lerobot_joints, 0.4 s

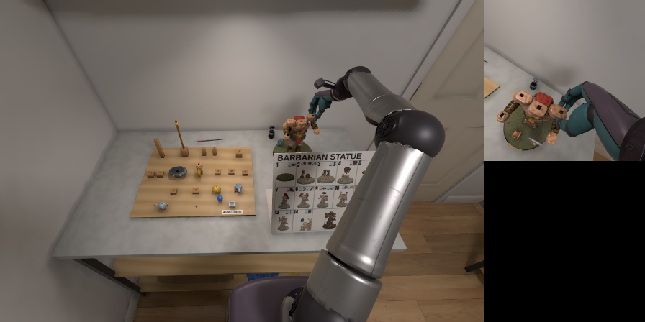R joints 33 53 27 52 0 49 -21, 735 -166 225, -6 17 -98, 100 6 -5, 19, tips 15 28 124, 24 63 125, 7 61 125, -10 43 56, -22 42 51. Torso joints 716. Base. Camera 22 150 760, 66 -2 -75, -3 -100 0
{"j1.pos": 32.9, "j2.pos": 53.5, "j3.pos": 27.1, "j4.pos": 51.5, "j5.pos": -0.4, "j6.pos": 49.2, "j7.pos": -21.2, "grip.pos": 20, "thumb_x.pos": 15.1, "thumb_y.pos": 27.8, "thumb_z.pos": 124.3, "index_x.pos": 23.6, "index_y.pos": 62.9, "index_z.pos": 125.4, "middle_x.pos": 6.7, "middle_y.pos": 60.6, "middle_z.pos": 125.1, "ring_x.pos": -10.1, "ring_y.pos": 43.1, "ring_z.pos": 56.0, "little_x.pos": -21.9, "little_y.pos": 41.9, "little_z.pos": 51.1, "t1.pos": 716.1, "forward.pos": 0.0, "left.pos": 0.0, "turn_left.pos": 0.0}

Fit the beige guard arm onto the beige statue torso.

{"j1.pos": 32.7, "j2.pos": 53.7, "j3.pos": 26.9, "j4.pos": 51.3, "j5.pos": -0.6, "j6.pos": 49.3, "j7.pos": -21.1, "grip.pos": 4, "thumb_x.pos": 19.1, "thumb_y.pos": 51.8, "thumb_z.pos": 116.3, "index_x.pos": 21.2, "index_y.pos": 47.0, "index_z.pos": 119.6, "middle_x.pos": 5.7, "middle_y.pos": 51.6, "middle_z.pos": 121.1, "ring_x.pos": -10.2, "ring_y.pos": 43.4, "ring_z.pos": 55.7, "little_x.pos": -21.5, "little_y.pos": 41.9, "little_z.pos": 51.1, "t1.pos": 716.1, "forward.pos": 0.0, "left.pos": 0.0, "turn_left.pos": 0.0}
